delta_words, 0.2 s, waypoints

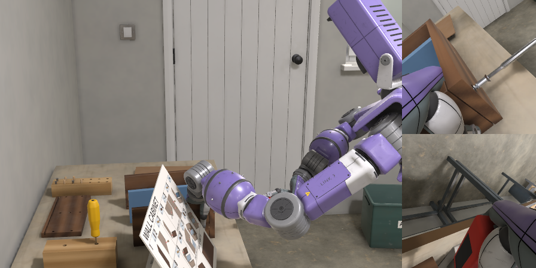R 196 715 1554, -97 18 -15, 23 54 -81, 34, tips -1 21 121, 20 66 125, 5 74 126, -16 66 121. L -3 754 1504, 1 100 -6, 14 -6 -99, 10, tips 15 -32 124, 20 -57 124, 4 -57 124, -12 -55 121. Base. Camera 791, 0 29 96, 100 1 0

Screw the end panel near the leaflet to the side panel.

R left 11 up 1 near 1 tipnear 1 cw 1 tipright 1 close 16t520549478i500474489m501481494r503492498 L right 5 down 19 near 4 tipaway 1 close 10t502475490i500513495m501506498r500503499 B500500500
